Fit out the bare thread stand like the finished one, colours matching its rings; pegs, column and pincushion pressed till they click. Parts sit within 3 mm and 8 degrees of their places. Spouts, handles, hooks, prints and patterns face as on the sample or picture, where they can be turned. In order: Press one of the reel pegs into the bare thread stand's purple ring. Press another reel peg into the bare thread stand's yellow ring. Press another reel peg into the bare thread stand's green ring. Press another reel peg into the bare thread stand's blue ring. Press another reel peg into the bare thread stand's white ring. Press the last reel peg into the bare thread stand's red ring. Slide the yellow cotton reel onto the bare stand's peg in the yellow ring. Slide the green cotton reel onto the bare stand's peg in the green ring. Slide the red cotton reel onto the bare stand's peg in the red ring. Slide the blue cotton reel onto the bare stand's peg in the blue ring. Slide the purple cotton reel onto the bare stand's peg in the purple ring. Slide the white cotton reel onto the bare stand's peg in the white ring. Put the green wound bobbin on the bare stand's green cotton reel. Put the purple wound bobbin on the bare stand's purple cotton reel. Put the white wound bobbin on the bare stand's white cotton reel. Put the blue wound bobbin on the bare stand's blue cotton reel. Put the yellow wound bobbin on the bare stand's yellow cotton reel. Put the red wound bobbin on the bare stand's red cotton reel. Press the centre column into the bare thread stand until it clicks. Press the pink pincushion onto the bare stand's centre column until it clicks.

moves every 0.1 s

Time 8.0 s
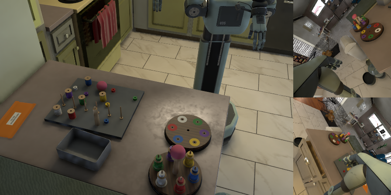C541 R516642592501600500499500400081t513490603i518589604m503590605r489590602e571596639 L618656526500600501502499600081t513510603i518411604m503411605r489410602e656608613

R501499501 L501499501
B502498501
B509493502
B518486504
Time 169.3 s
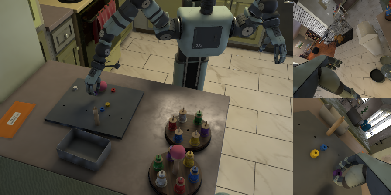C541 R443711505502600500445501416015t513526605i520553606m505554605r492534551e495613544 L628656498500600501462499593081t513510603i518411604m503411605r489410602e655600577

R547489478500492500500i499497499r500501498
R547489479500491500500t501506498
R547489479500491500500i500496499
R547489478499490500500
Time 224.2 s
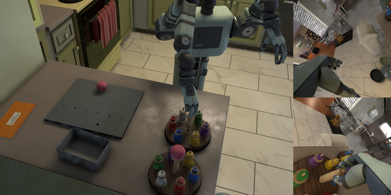C541 R545693452500600501517501401012t513527604i520552605m505551605r492536548e543612539 L628656498500600501462499593081t513510603i518411604m503411605r489410602e655600577

hold
hold
R500499501
Rm499495498
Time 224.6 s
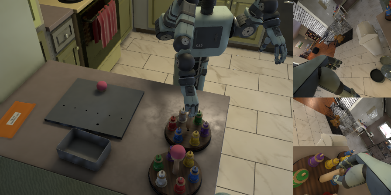C541 R545693452500600501517501401012t513527604i520552605m505551605r492537547e543612539 L628656498500600501462499593081t513510603i518411604m503411605r489410602e655600577

R500502501499500499500i499494498
R499505502498500498500t501510497
R498506503498500498500m500496498
R498506502
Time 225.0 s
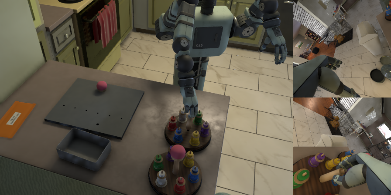C541 R545695453502600499517498401012t513527604i520551605m504550605r492537547e543612539 L628656498500600501462499593081t513510603i518411604m503411605r489410602e655600577

R499505501e493501496
R500505501t501511497e491501496
R500503501e494501497
hold
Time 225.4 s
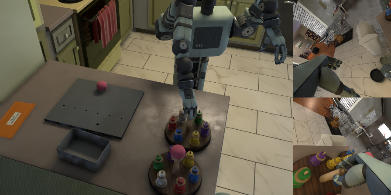C541 R545697453502600498517498401011t513527604i520552605m505550605r492537547e540612538 L628656498500600501462499593081t513510603i518411604m503411605r489410602e655600577

hold
hold
R500501501
R500502501t500508498i499495499m500497499
R500502501t500503500i500498500m500499500
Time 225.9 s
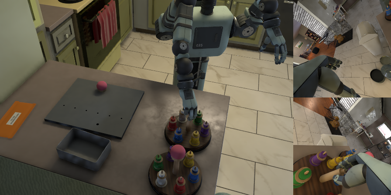C541 R545697453502600498517498401011t513527604i520552605m505550605r492537547e540612537 L628656498500600501462499593081t513510603i518411604m503411605r489410602e655600577

R499501501t500499500i500501500m500501500
hold
R500497501i500501500m500501500
R501491500501500501500t500499500i500501500m500501500
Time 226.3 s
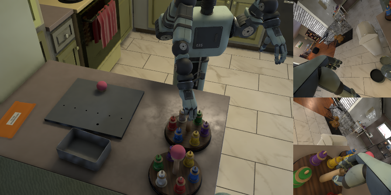C541 R545698453502600499517498401015t513525605i520553606m505552605r492537547e540612537 L628656498500600501462499593081t513510603i518411604m503411605r489410602e655600577

R501485500503500502500
R500485501m500501500
R500489501t499503500i500497500m501498500r500497509
R500492501t499506500i500494500m501495500
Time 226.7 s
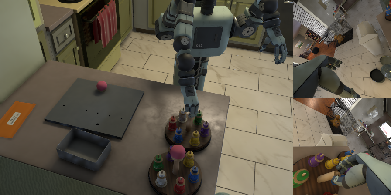C541 R545693452500600501517501401016t513525605i520554606m505553605r492536547e540611539 L628656498500600501462499593081t513510603i518411604m503411605r489410602e655600577

Rt500505499i499497499m500498499r500498507
Rt500502500i499498500m500499500
R499501501t500501500i500498500m500499500
R499502501t500505499i500496500m500497500
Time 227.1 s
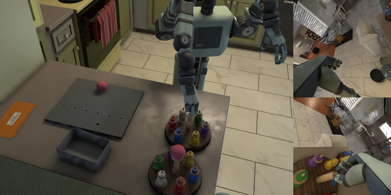C541 R545691452500600501517501401008t513529604i520550605m505550605r492534555e540611539 L628656498500600501462499593081t513510603i518411604m503411605r489410602e655600577

R499502501t500501500i500498500m500499500
R500502501m500499500
R500503501
R500505502i500501500
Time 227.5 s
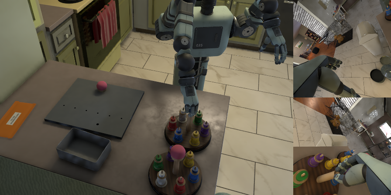C541 R545693452500600501517501401004t512530604i520547606m505547605r492534555e540611539 L628656498500600501462499593081t513510603i518411604m503411605r489410602e655600577

R499507502m500501501
R499509502t500501500
R499511503
R499514503m500503502
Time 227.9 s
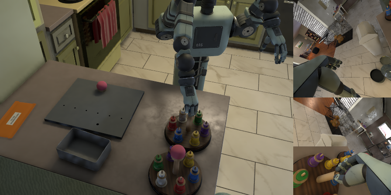C541 R545693452500600500517500401005t512530605i520548605m505546604r492534555e540611538 L628656499500600500462499593081t513510603i518411604m503411605r489410602e655600577

R499516503
R499516503t501502500m500504503
hold
Rm500504504
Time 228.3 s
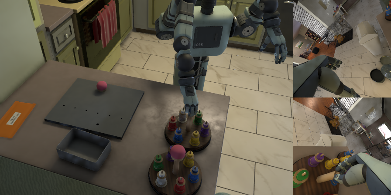C541 R545693453500600499517499401005t512530605i520548606m505547604r492534555e540612538 L628656499500600500462499593081t513510603i518411604m503411605r489410602e655600577

hold
R499514502i500500499m501505504
R499507501
R500499500t501500499i500502499m501508504
R500498500t501496499i500505500m500512504
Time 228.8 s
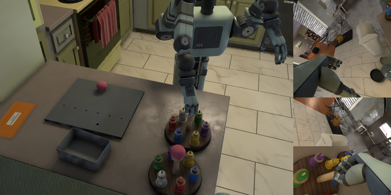C541 R545693452500600501517501401005t513530605i520548604m505547605r492534555e540612538 L628656498500600501462499593081t513510603i518411604m503411605r489410602e655600577

R500498501m500513504
Rt500497499i500503501m500506501
R500497503t500498500m500498498
R500492502t499495500i500504500m500499497
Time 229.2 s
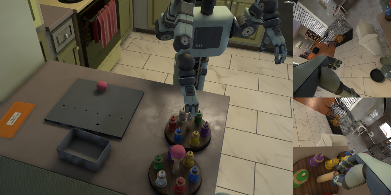C541 R545692453500600501517501401016t513526604i520553605m506556607r492534555e540611539 L628656498500600501462499593081t513510603i518411604m503411605r489410602e655600577

R498487502t499498501i500502500m500498498
R489489508500502500500t499495500i500505500m500503499
R479493515500504500500t500493500i500507500m500506500
R468497523500506500500t500490500i500510500m500510500
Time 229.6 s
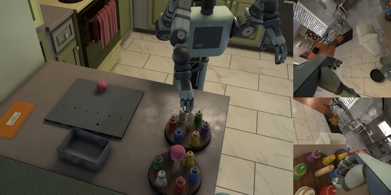C541 R541688455500600501514501401025t512521604i520558605m506558605r492534555e538608543 L628656498500600501462499593081t513510603i518411604m503411605r489410602e655600577

R460500529500507500500t500489500i500511500m500511500
R458502532500508500500t500488500i500511500m500511500
R457504532500509500500t500488500i500511500m500511500
R457504531500510500500t500489500i500511500m500510500
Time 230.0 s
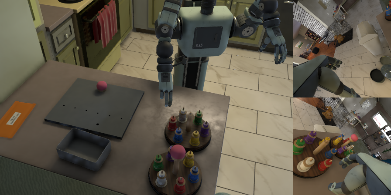C541 R520689470501600501500501400055t512506604i520573605m506573605r492534555e533602550 L628656498500600501462499593081t513510603i518411604m503411605r489410602e655600577

R458504531500511500500i500507500
R458505531500511500500
R457506532500511500500e489496509
R457506532500512501500e496498505
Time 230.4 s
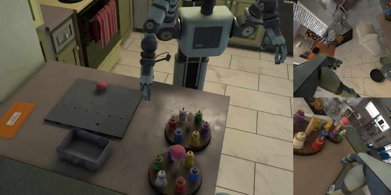C541 R503692482501600501485501401065t512500604i520578605m506578605r492534555e527599556 L628656498500600501462499593081t513510603i518411604m503411605r489410602e655600577

R459505531500512501500e503501498
R459506531500511500500e506504491
R458506531500511500500e504506485
R458506530500511500500e500508482
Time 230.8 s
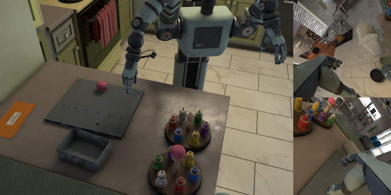C541 R485695495501600500467500405065t512500604i520578605m506578605r492534555e528601554 L628656498500600501462499593081t513510603i518411604m503411605r489410602e655600577

R458507531500511501500e490506485
R458507532500511501500e482505488
R458507533501511500500e476505490
R458508532500510500500e470505496
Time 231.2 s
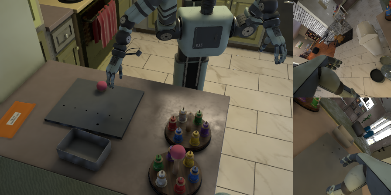C541 R466698509501600500452501412065t512500604i520578605m506578605r492534555e521603549 L628656498500600501462499593081t513510603i518411604m503411605r489410602e655600577

R459509531500509500500
R464509527500507500500e468506501
R469509524500505501500e474509493
R478508517500504501500e481509492
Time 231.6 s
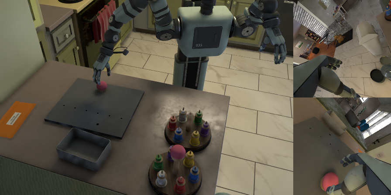C541 R448703521501600500442500419065t512500604i520578605m506578605r492534555e507606548 L627656498500600501462499593081t513510603i518411604m503411605r489410602e655600577

R488506510
R495503505500501500500
R499500503
hold
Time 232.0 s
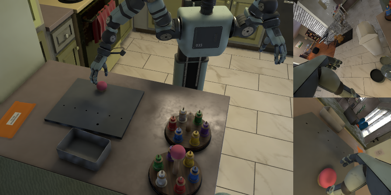C541 R446704523501600500441500420065t512500604i520578605m506578605r492534555e503607548 L628656498500600501462499593081t513510603i518411604m503411605r489410602e655600577

hold
R501507502501500500500
R501515502
R500519501
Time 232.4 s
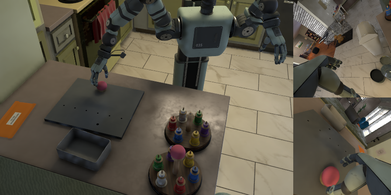C541 R446708523501600501441501420065t512500604i520578605m506578605r492534555e501608546 L628656498500600501462499593081t513510603i518411604m503411605r489410602e655600577

R500520501t500503500i500498500m500498500
R501515501t500504500i500499500m500499500
R502509501t501509501i500496501m500496500r500500499
Rt500502500i500499500m500499500r500500501
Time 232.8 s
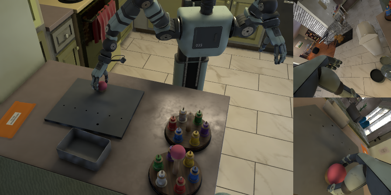C541 R446715523501600501441501420058t513506605i520576606m506576605r492534555e497612544 L627656498500600501462499593081t513510603i518411604m503411605r489410602e655600577

Rt500499500i500499500
Rt500499500i500501500m500498500r500500501
R500499501t500504500i500497500m500495500
Ri500496500
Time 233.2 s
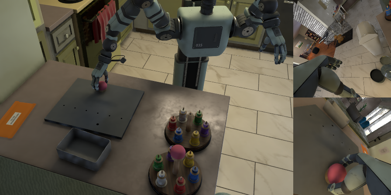C541 R446715523501600501441501420055t513506605i520574606m506573605r492534556e496612544 L628656498500600501462499593081t513510603i518411604m503411605r489410602e655600577

Ri500497500m500495500
Rt500504500i500496500m500495500
Rt500504500i500496500m500495500
Rt500499500m500499500
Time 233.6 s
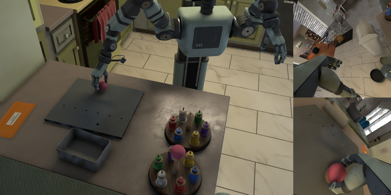C541 R446715523501600500441501420048t513509605i520570606m505568606r492534556e496612544 L628656498500600501462499593081t513510603i518411604m503411605r489410602e655600577

Ri500496500
Rt500504500i500499500m500498500
Rt500511499i500498500m500495499r500500498
Rt501517498i499495499m500492498
Rt501515498r500500497
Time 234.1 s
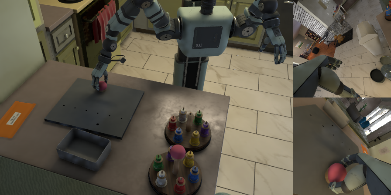C541 R446715523501600501441501420046t513510605i520569606m505568605r492534555e496612544 L627656498500600501462499593081t513510603i518411604m503411605r489410602e655600577

R502498501t501515498i499492499m500491498
R505492498r500500498
R510485494500499500500r500500498
R522482486500496500500r500500498
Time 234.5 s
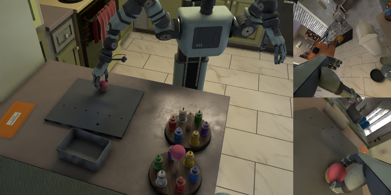C541 R447713522501600501441501419045t513510604i520569605m506567605r492534552e500610544 L627656498500600501462499593081t513510603i518411604m503411605r489410602e655600577

R534481478500494500500
R540482473500493500500r500500498
R542483471500492500500
R541484471500491500500
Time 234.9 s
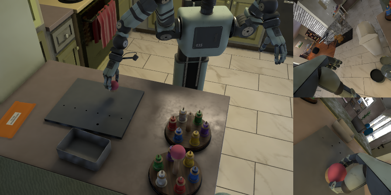C541 R464704510501600501450501413045t513510604i520569605m506567605r492534550e518606543 L628656498500600501462499593081t513510603i518411604m503411605r489410602e655600577

R540485472499490500500r500501498
R541486473499489499500e536502500
R542486472500489499500e535503501
R541486471500489500500e531503503
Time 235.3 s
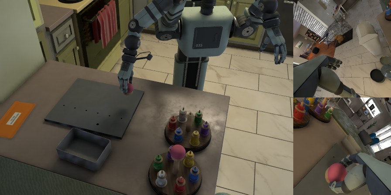C541 R482698498501600501465501406045t513510604i520569605m506567605r492535548e534607544 L628656498500600501462499593081t513510603i518411604m503411605r489410602e655600577

R541485471499489500500r500501499
R541486472499489499500
R540487472500489499500e513499508
R540487472500489500500e505495511
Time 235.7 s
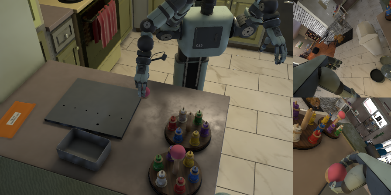C541 R498693486501600501479501402045t513510604i520569605m506567605r492535547e544607547 L628656498500600501462499593081t513510603i518411604m503411605r489410602e655600577

R540487472500489500500e498493511
R541487472500489500500e495494506
R541488471499489500500e493497502
R541488471499490500500e497501496
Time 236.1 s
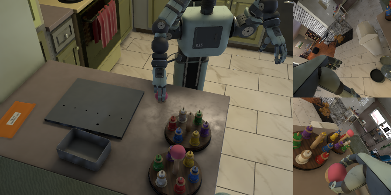C541 R519687471500600501498501400045t513510604i520569605m506567605r492536547e543605550 L628656498500600501462499593081t513510603i518411604m503411605r489410602e655600577

R540488472500491499500e502505492
R539490473500491500500e498505490
R535492476500493500500e496506489
R529493480499495500500
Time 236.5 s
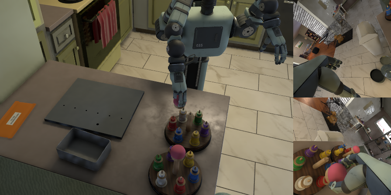C541 R536682459500600502511502401045t513510604i520569605m506567605r492536547e543607546 L628656498500600501462499593081t513510603i518411604m503411605r489410602e655600577

R524495484499496499500
R519498488500497499500
R513500492500498500500
R506503496
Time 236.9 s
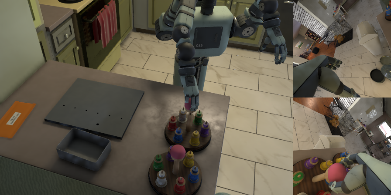C541 R544681453501600502515501401045t513510604i520569605m506567605r492536547e544609543 L628656498500600501462499593081t513510603i518411604m503411605r489410602e655600577

R502505499499499500500
R500504501e496501496
hold
hold
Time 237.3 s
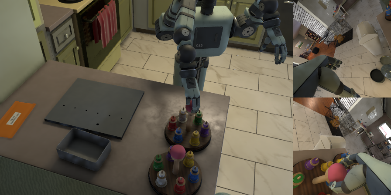C541 R545683452500600501516501401045t513510604i520569605m506567605r492536547e543610542 L628656498500600501462499593081t513510603i518411604m503411605r489410602e655600577

hold
R500499501
R500501501501500500500
R499505501502500501500
R498506501
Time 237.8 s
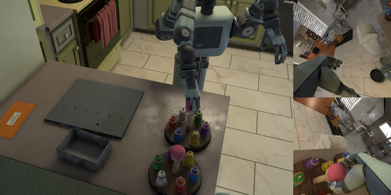C541 R545684452500600502516502401045t513510604i520569605m506567605r492536547e543610541 L628656498500600501462499593081t513510603i518411604m503411605r489410602e655600577

R499505501
R499505501
R500505502
R500504502e497501497
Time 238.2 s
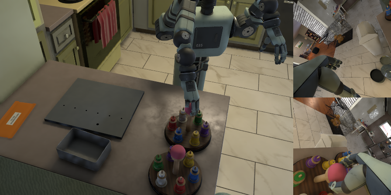C541 R545687452500600503516503401045t513510604i520569605m506567605r492536547e544611540 L628656498500600501462499593081t513510603i518411604m503411605r489410602e655600577

Re496501498
R499499501
hold
hold
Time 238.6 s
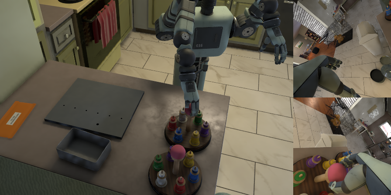C541 R545687452500600503516503401045t513510604i520569605m506567605r492536547e543611540 L628656498500600501462499593081t513510603i518411604m503411605r489410602e655600577

R500501501t501526495i499488499m499487497r500500501
R500503501t503539488i499481497m499480494
R499505502t503542485i499479496m499479493
R499508502t503543484i498479496m500478493r500501500
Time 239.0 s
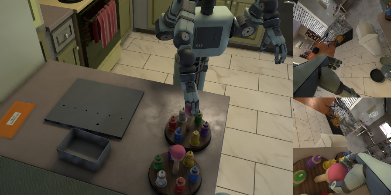C541 R545688452500600502516502401043t513511605i521568605m505567605r492536548e543611540 L628656498500600500462499593081t513510603i518411604m503411605r489410602e655600577

R499510502501500501500r500501499
R498513503
Rt504542484i498478495
R498512502
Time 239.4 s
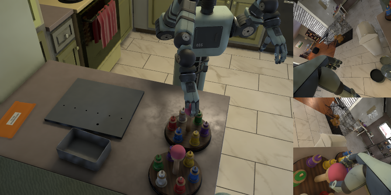C541 R545688453499600501516501401043t513512605i521568605m505567605r492536547e543611540 L628656499500600500462499593081t513510603i518411604m503411605r489410602e655600577

hold
hold
R499506501
R500500500t503533490i498484497m499483495
R499499500t501512499i499494500m500494499
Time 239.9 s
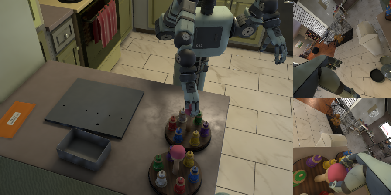C541 R545688452499600503516503401044t513510605i521567605m505566605r492536547e543611540 L628656498500600501462499593081t513510603i518411604m503411605r489410602e655601577

R499500501t500501500i500501500m500501500
Rt500501500
Rt500501500i500501500m500501500
Rt500501500i500501500m500501500
Rt500499500i500503500m500503500
